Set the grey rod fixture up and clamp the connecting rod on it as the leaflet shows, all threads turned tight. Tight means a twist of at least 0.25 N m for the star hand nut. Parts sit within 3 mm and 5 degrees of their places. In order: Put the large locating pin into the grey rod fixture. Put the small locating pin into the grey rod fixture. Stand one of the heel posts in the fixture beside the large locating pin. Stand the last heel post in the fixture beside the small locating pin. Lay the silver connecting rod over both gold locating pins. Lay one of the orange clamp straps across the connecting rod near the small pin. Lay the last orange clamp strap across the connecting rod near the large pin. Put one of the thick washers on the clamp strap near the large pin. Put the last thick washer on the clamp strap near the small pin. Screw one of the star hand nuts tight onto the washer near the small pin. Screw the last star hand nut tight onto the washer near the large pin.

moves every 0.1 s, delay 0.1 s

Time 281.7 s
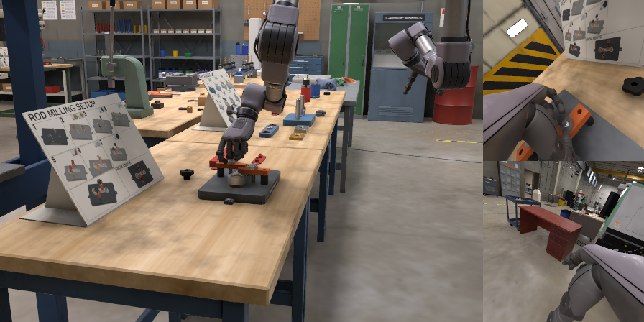C515 R668551711506594534600493501096t515488623i526605624m505606625r484606622l460602603e653528615 L493594602499600495548505588021t515479609i523429610m505457573r489460566l473462559e523506559

L500490503501501501500
L501486507501503504500
L502485514502505508500
L503487523504508511500
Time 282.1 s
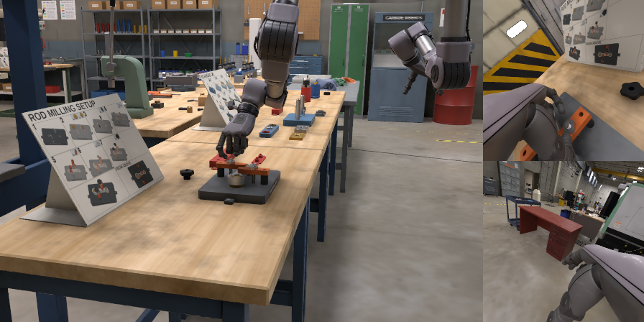C515 R668551711506594534600493501096t515488623i526605624m505606625r484606622l460602603e653528615 L493589603496600496550506587021t515478609i523429610m505457574r489460566l473462559e524505558

L503490527504509512500
L503493525503507511500
L503495521502505509500
L502497516501504506500
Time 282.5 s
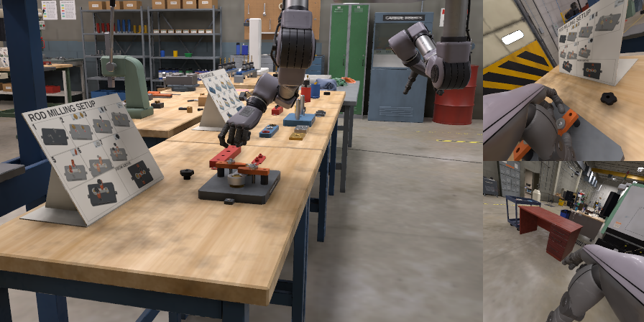C515 R668551711506594534600493500096t515488623i526605624m505606625r484606622l460602603e653528615 L493585612482598501557510581021t515478609i523429610m505457574r489460566l473462559e535510561

L500498512501502503500
L500499507
L500500504
L500500501
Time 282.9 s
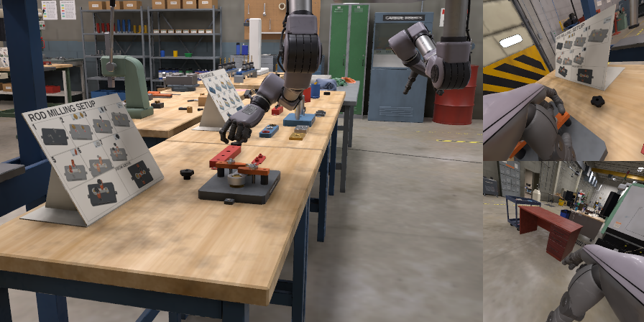C515 R668551711506594534600493500096t515488623i526605624m505606625r484606622l460602603e653528615 L493584619474597503560513579021t515478609i523429610m505457574r489460566l473462559e538512565

hold
hold
hold
Lt500501501i500499502m500500501
Lt500506508i500492510m500499512
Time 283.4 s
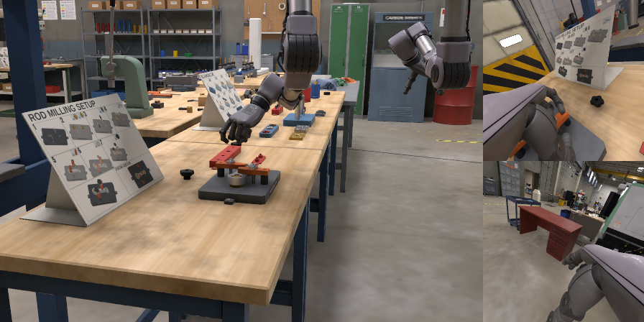C515 R668551711506594534600493501096t515488623i526605624m505606625r484606622l460602603e653528615 L493584620474597503560513579021t515478609i523429610m505457574r489460566l473462559e538513565

Lt500517515i502479515m500486535
Lt500528513i502473512m500456547
Lt500526506i502478504m500442537
Lm500453517
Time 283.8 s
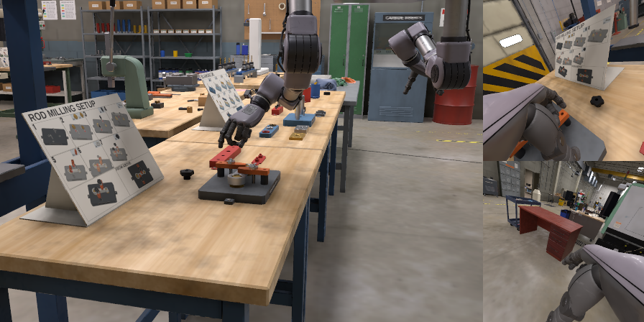C515 R668551711506594534600493501096t515488623i526605624m505606625r484606622l460602603e653528615 L493584620474597503560513579068t515500624i525403626m505432618r489460566l473462559e538513565

Lt500507499i501494499m500474502
Lt500503499
Lt500502500
Lt500495501i500504501m500501500
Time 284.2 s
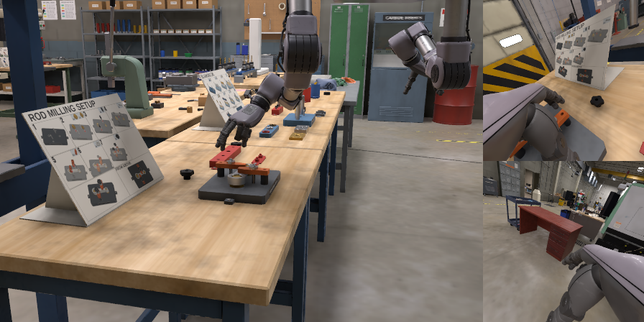C515 R668551711506594534600493501096t515488623i526605624m505606625r484606622l460602603e653528615 L493584620474597503560513579096t515511623i526394624m505394625r489460566l473462559e538513565

L500500505t500490501i499508501m500505500
L501500511t500487501i499511501m500508500
L501500520500502500500t500488500i499510500m500510500
L501501529501503500500t500489500i499510500m500511500
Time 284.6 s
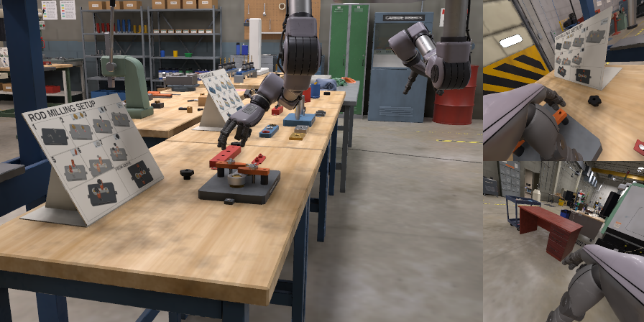C515 R668551711506594534600493501096t515488623i526605624m505606625r484606622l460602603e653528615 L493584623475597503560513579083t515500624i525404626m505400625r489460566l473462559e538514566

L501501538502505500500t500493500i499510500m500511500
L501501544503508499500t500493500i499510500m500511500
L501501546504511498500t500494500i500505500m500510500
L501501546505513499500i500504500m500505500
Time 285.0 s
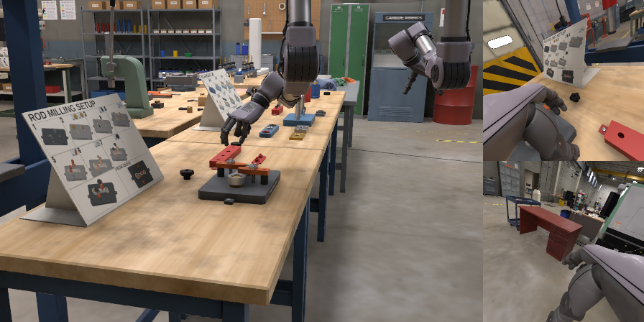C515 R668551711506594534600493500096t515488623i526605624m505606625r484606622l460602603e653528615 L493584640476597509568510573060t515491624i524417625m505414625r489460566l473462559e539520577

L502501547506514500500t500499500i500501500m500501500
L502501546505513500500t500495500i500504500m500502500r500500499l500500499
L501502545504514501500t500500501i500501500m500501500r500501500l500500501
L501502546502515501500t500501500r500501500
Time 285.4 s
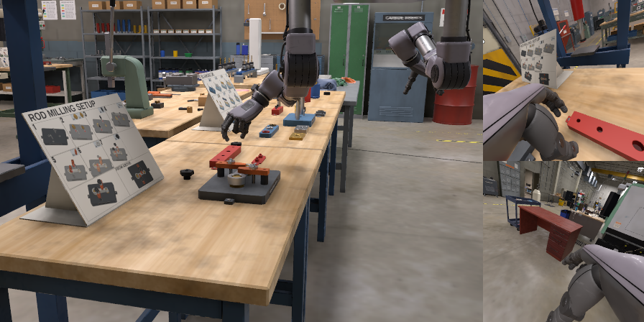C515 R668551711506594534600493500096t515488623i526605624m505606625r484606622l460602603e653528615 L493585661479596520581505558052t515486624i524420625m505418625r489460566l473462559e540524587

L501503546501515502500t500502500m500501500r500500501l500500501
L501503546501515502500
L502504545501516502500
L501505544500516503500
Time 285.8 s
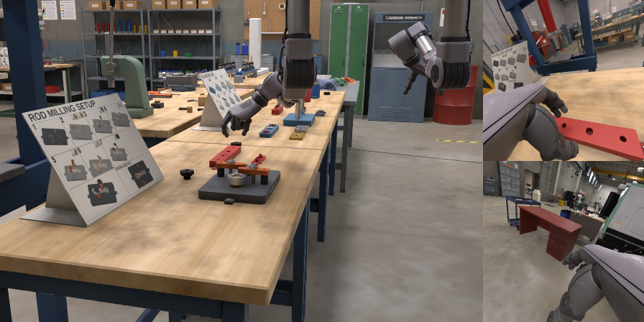C515 R668551711506594534600493500096t515488623i526605624m505606625r484606622l460602603e653528615 L494586682482595526592507538053t515487624i524420625m505419625r489460566l473462560e540527599

L501506545498516502500
L501507545495515501500
L500508545491514499500
L500509542487513496500
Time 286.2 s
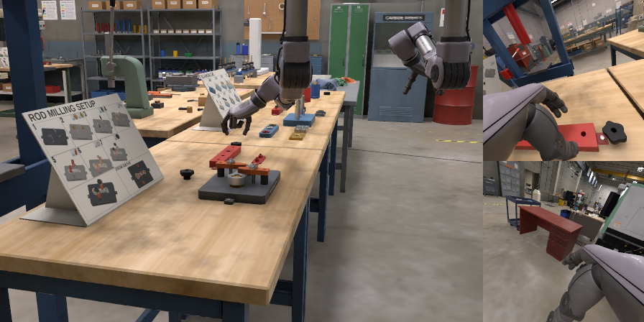C515 R668551711506594534600493500096t515488623i526605624m505606625r484606622l460602603e653528615 L494589702486596524598511515053t515487624i524420625m505419625r489460567l473462560e539528613

L500510538486511494500
L500510533487508494500
L500510525489506495500
L500509518493504497500
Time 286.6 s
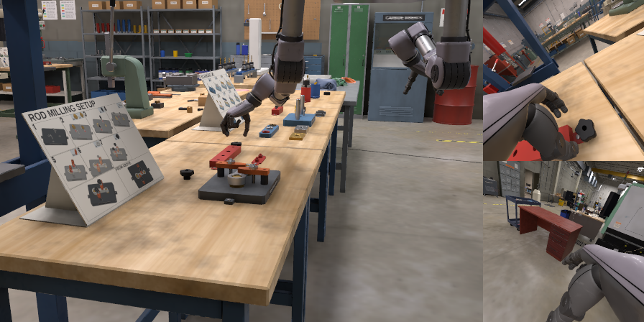C515 R668551711506594534600493500096t515488623i526605624m505606625r484606622l460602603e653528615 L493594717496600506600504499053t515487624i524420625m505419625r489460567l473462560e536525634

L500508511496502498500
L500505507
L500503503
hold
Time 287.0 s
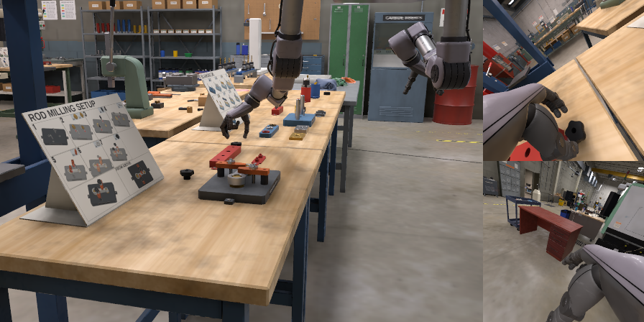C515 R668551711506594534600493500096t515488623i526605624m505606625r484606622l460602603e653528615 L493597721499600500600501496053t515487624i524420625m505419625r489460567l473462560e535522644

hold
hold
hold
L501504501
L501508502500500499500
